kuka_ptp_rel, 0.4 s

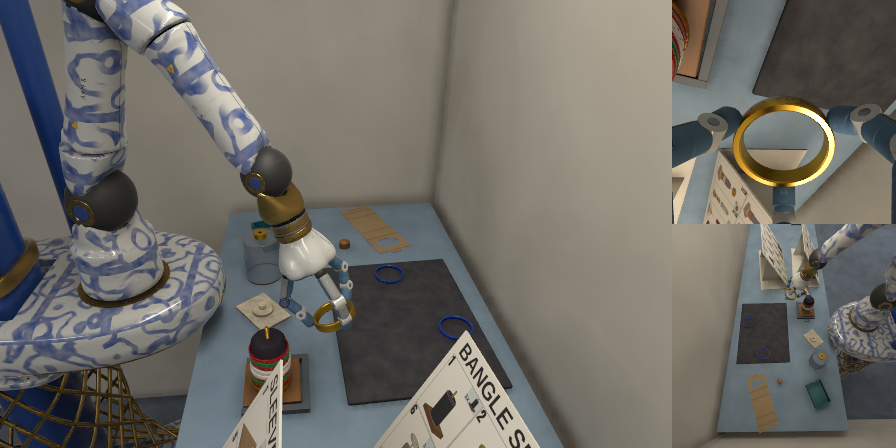R joints 18 10 -3 135 2 13 -18, 434 -150 161, 35 -14 -93, 93 -8 36, 67, tips 0 -41 146, 36 21 146, -36 21 147. Torso joints 532. Base. Camera 395 -754 673, 7 86 -50, 100 -9 -2

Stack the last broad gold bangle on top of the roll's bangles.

PTP_REL {A1 0.17, A2 -4.37, A3 -3.06, A4 -3.14, A5 -0.98, A6 19.86, A7 6.47}
GRIP(52.0)
SET_index({index_x -0.2, index_y 1.4, index_z -0.8})
